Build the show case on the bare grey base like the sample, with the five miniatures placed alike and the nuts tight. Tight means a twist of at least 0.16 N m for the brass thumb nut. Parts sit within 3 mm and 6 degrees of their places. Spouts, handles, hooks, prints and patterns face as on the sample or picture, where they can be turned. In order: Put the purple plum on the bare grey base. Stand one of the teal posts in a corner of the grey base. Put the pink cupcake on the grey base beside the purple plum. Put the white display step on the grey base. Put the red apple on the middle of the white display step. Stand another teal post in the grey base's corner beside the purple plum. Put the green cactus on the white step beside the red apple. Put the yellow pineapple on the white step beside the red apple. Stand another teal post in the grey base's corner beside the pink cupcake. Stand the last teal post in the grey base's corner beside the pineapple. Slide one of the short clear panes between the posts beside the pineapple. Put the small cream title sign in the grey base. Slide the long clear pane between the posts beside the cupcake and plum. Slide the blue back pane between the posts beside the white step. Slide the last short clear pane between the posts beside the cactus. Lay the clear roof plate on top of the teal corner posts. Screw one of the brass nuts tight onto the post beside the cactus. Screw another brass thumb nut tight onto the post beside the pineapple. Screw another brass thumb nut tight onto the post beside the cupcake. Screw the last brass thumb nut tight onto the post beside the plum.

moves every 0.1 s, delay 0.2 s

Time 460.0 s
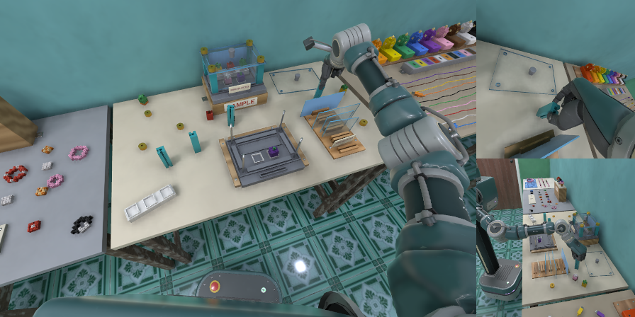C557 R577616407500600500531500595010t515529624i515563626m506543574r490540566l478539560e583574301 E503557

Rt501514496i502486495m500500497r500500497l501500497
Rt502518494i503483493m500500497
Ri503484494m500500497r500500497l501500497
Rt502518494i503483494m500500497r500500497l501500497
Rm500500497
Rm500500497r500500497l500500498
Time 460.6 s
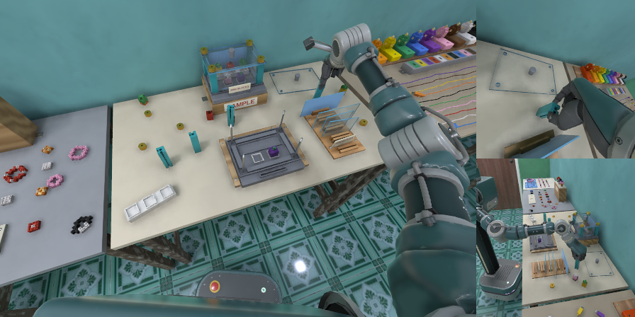C557 R577616407500600500531500595007t515530624i516561625m506544571r490540563l479539557e583574301 E503557

Rm500500497l500500498
R498494498m500500497r499501497l500501498
R497485497501502500500e503492501
R489477493501506500500m500500497l500501499
R475474486500511500500
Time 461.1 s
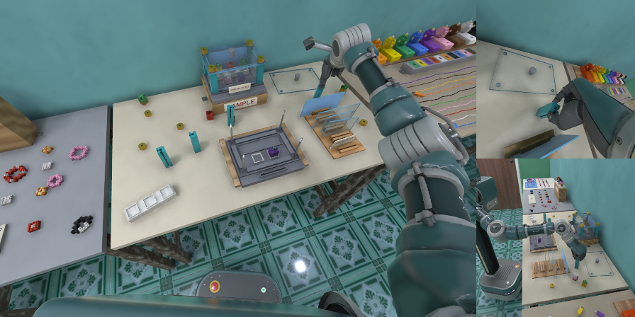C557 R577616407500600500531500595007t515531624i516562625m506544566r490540558l479539553e583574301 E503557

R466474479499514500500m500501498r500501499l500501499
R464476475499517500500
R467479473499518500500
R471480473499518500500r500501499l500501499
R474481472499519500500
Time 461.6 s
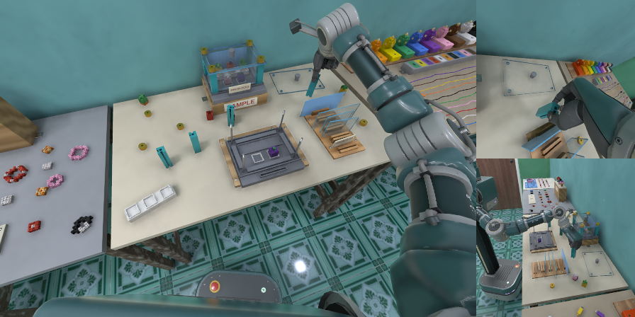C557 R564603400500600500551500586008t515531624i516562625m506545563r490542557l478541552e584571302 E503557

R475481471499519500500
R476481470499518500500
R476481469499518500500e489491508
R477481470499517500500e499470507
R478482472499515500500e504447507
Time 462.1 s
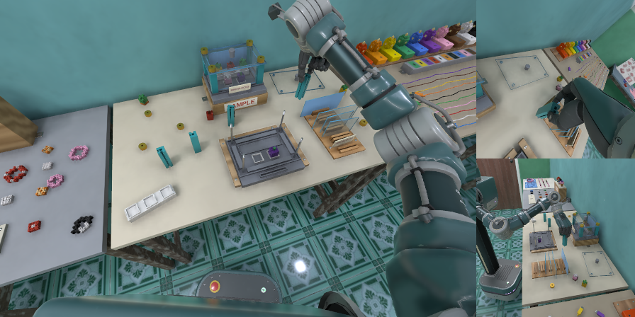C557 R551593385500600500577500564008t515531624i516562625m506545563r490542556l478542551e579571304 E503557

R481483473499514500500
R479484469498514500500
R475486465498514500500e493437499
R481495473499512500500e492454498
R491509486499507500500e495481499
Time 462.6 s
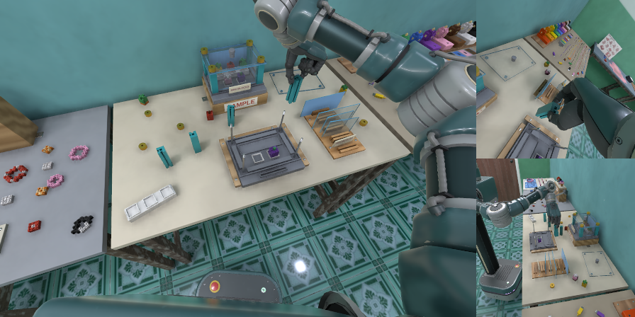C557 R540585369500600500591500540008t515531624i516562625m506545563r490542556l478542551e580548306 E503557

R497512496e498495500
R499505499499501501500e499498500
hold
hold
hold
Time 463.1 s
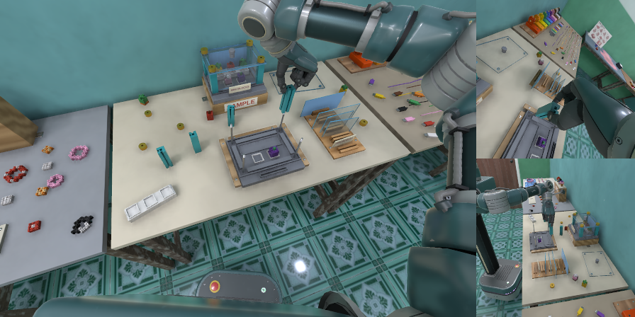C557 R535586362500600499596500529008t515531624i516562625m506545563r490542556l478542551e578535306 E503557

hold
hold
R500500500500499499500
R500500502e497493500
R500500502500500499500e496491500
R500500500500500499500e497493500
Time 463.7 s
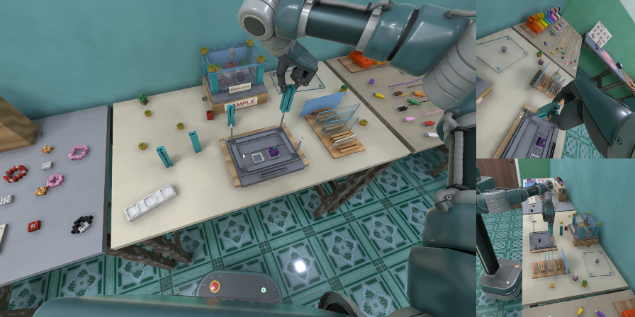C557 R536586363500600498595500530008t515531624i516562625m506545563r490542556l478542551e578535306 E503557

R500502499e499495499
R500504499e498496500
R499506499e498497500
R499505499e498497500
R498503499e499498500
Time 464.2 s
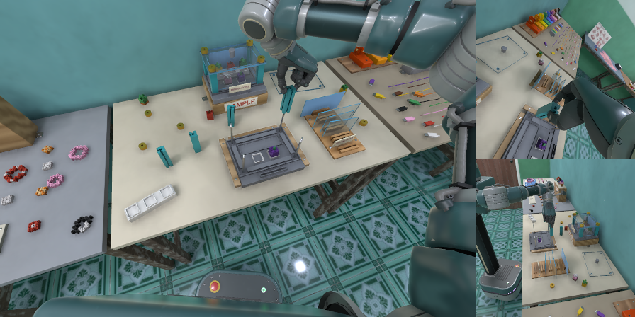C557 R536588363502600498596499530008t515531624i516562625m506545563r490542556l478542551e577531306 E503557

hold
hold
hold
R499509499e498500501
R499521499e496500502
R499529499e497507503
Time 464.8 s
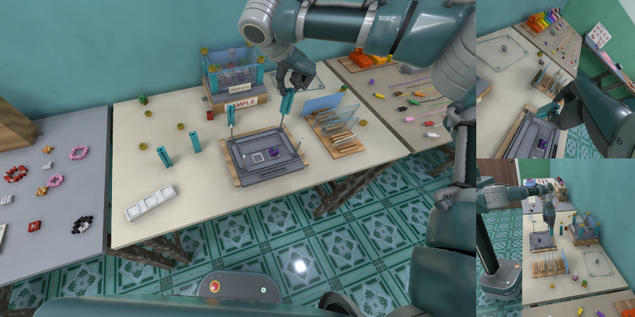C557 R536589363501600498595499530008t515531624i516562625m506545563r490542556l478542551e576530306 E503557

R499532499e498514504
R499531499e499516504
R499526499e498514504
R499521499
R499517499
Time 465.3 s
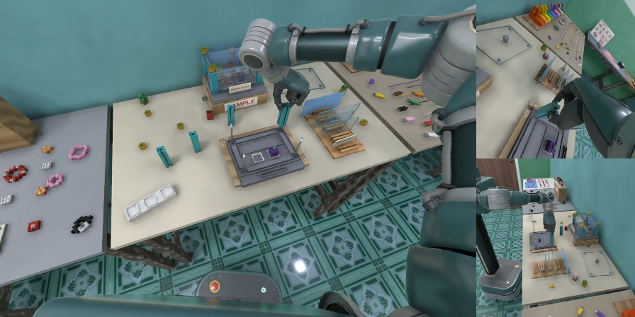C557 R536604363502600498595499530008t515531624i516562625m506545563r490542556l478542551e575534307 E503557

R499509499
hold
R499500499
hold
Rt502513496i502487496
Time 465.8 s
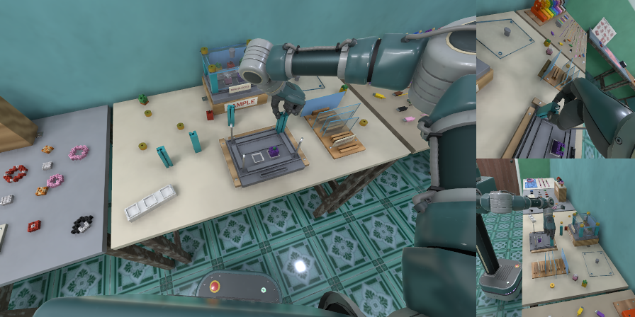C557 R536611363502600498595499530008t515531624i516562625m506545563r490542556l478542551e574538308 E503557

Rt501504499i501495499
R499499499t500499500i500501500
Rt500499500i500501500
Rt500499500i500502500
Rt500498500i500502500
Rt500496500i500504500
hold
Ri499503500m500499505r500498503l500499501
Ri499502500m500500506r500498506l501498505
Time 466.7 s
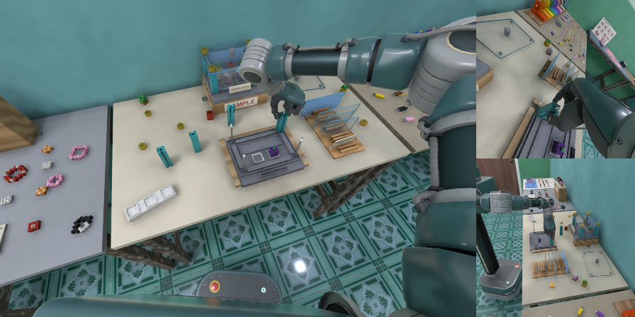C557 R536611363502600498595499530015t515526624i516567625m506545563r490542556l478542551e574538308 E503557

Rm500500506r500498506l500498504
Rm500499506r500500503l501499506
Rr500500502
Rm500499503r500500502l501499504
Rm500500502r500500502l500500502
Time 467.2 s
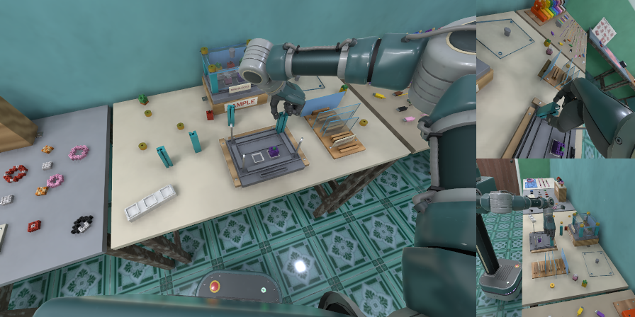C557 R536611363502600498595499530017t515525624i515570625m506543571r490540562l478540557e574538308 E503557

R499498499t500498501i500501500r500500502l500500501
R499491499r500500502
R501483500t500499500
R507474504500497500500
R515470510500495500500
R526481517500493500500e514490491
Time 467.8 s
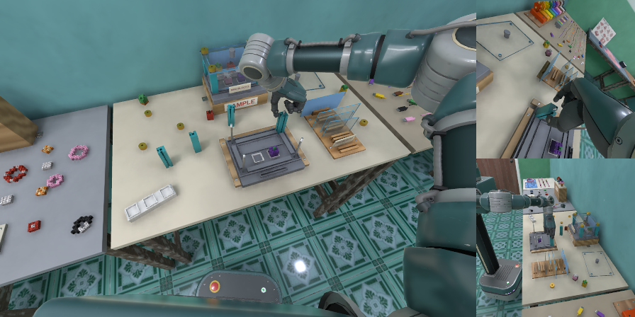C557 R536608363502600498595499530019t515523625i515571626m507543574r490540566l479539559e575536308 E503557

R535496524501492500500e516499492
R539505527501490500500e518506492
R539507527500489500500e517508492
R538506526501489500500e515506492
R538506526501488500500
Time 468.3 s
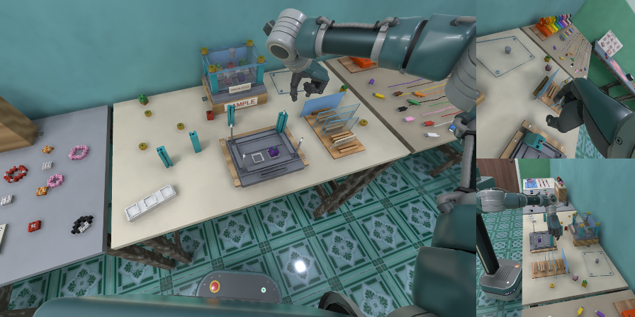C557 R551601374501600499590499543019t515523624i515571626m507543574r490540566l479539559e583533303 E503557

R539506526501488500500
R539507526501488501500
R539507526501488501500
R539507526501488500500
R539507526501489500500e498513503
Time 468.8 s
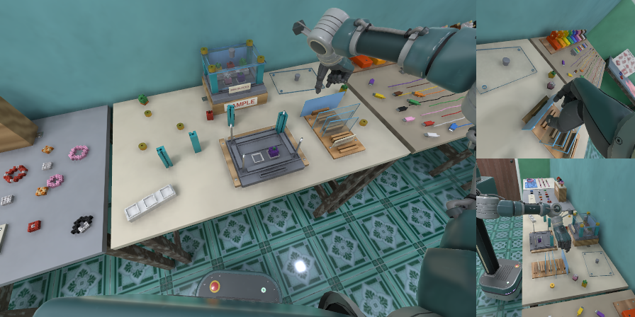C557 R573605389501600499579500561019t515523624i515571626m507543574r490540566l479539559e590538300 E503557

R537508526501490500500
R532517522501492500500
R524526517501493500500
R513526510501495500500
R503520503
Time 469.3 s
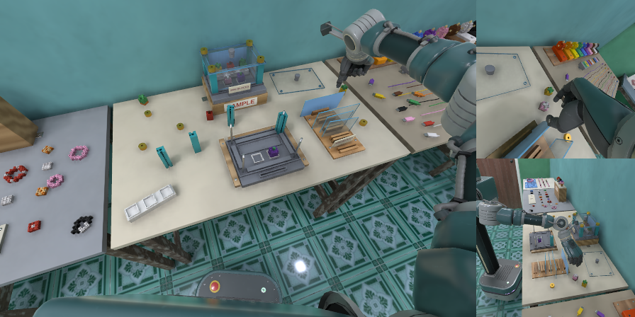C557 R593610403500600499566501575019t515523624i515571626m507543574r490540566l479539559e588546302 E503557

R499511499
R498503498501500500500
hold
hold
hold
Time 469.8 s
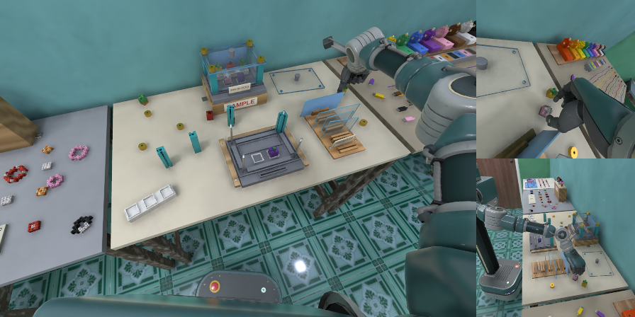C557 R597619406500600500562500578019t515523624i515571626m507543574r490540566l479539559e585553303 E503557

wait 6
R500509498500498500500
R502520498500497500500
R502525498
R500522499501499500500
R499512499
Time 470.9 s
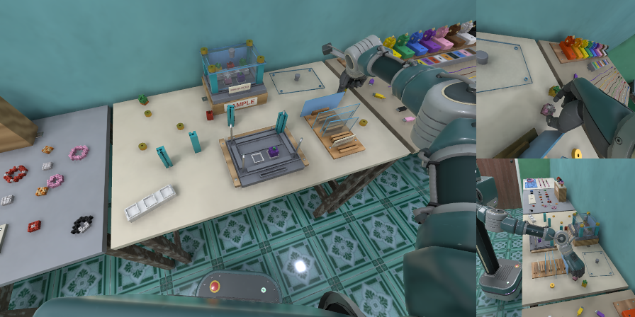C557 R598625405500600500560500580019t515523624i515571626m507543574r490540566l479539559e585556303 E503557

R499503498
hold
hold
hold
hold
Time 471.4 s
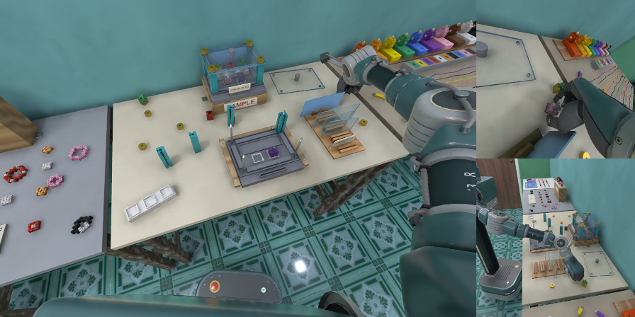C557 R598630406500600500559500580019t515523624i515571626m507543574r490540566l479539559e584559304 E503557

Rt500505500i500495500
hold
Ri500494500
Rt500504500i500494500
Ri500494500
Rt500501500i500497499
Rt500506498i501493497m500500499r500500499l500500499
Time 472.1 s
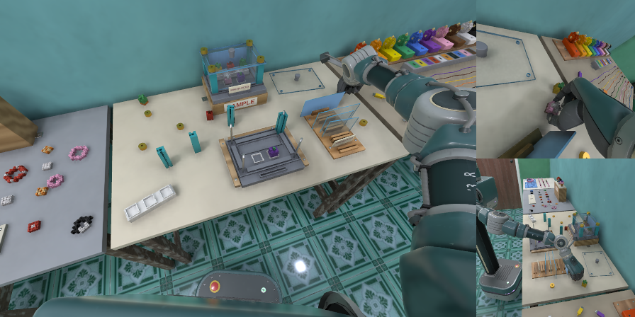C557 R598630406500600500560500580011t515528624i515565626m507543574r490540566l479539559e584559304 E503557

Rt501511497i502489496m500500497r500500497l500500497
Rt501513496i502488496l501500497
Rt501513497m500500497r500500497
Rm500500497r500500497l501501498
Rm500500497l500500498
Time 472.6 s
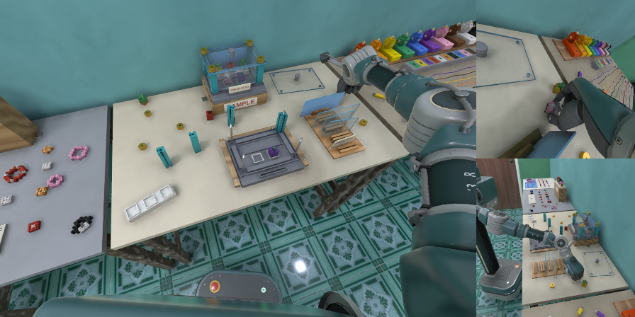C557 R598630406500600500560500580009t515528624i516562625m507543572r490540563l479539557e584559304 E503557

Rm500500497r500500497l500500498
R499494498m500500497l500500498
R499486498m500500497r500501497l500501498
R497473497e505484498
R494461495m500500497l500501498e509476496
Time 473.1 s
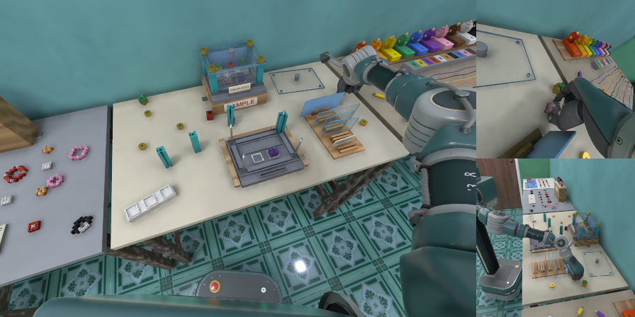C557 R598629405500600500560500580009t515529624i516562625m507543567r490540559l479540554e584559303 E503557

R489456489500498500500m500501498r499501499e515471490
R481458481500496500500e521473485
R474467473499494500500e524478479
R469479468499492500500m500501499r500501499l500501499e523483478
R465489465500490500500
